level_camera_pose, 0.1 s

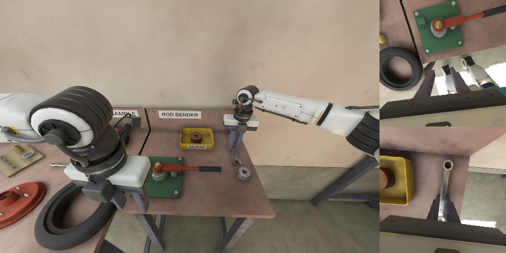R 206 440 426, 0 100 0, 99 0 -10, 17. L -140 343 136, 0 100 1, 99 1 -11, 50. Base. Camera 453, 0 60 80, 100 0 0
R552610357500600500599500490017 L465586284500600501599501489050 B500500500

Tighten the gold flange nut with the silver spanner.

R552610357500600500599500490000 L465586284499600500599501489050
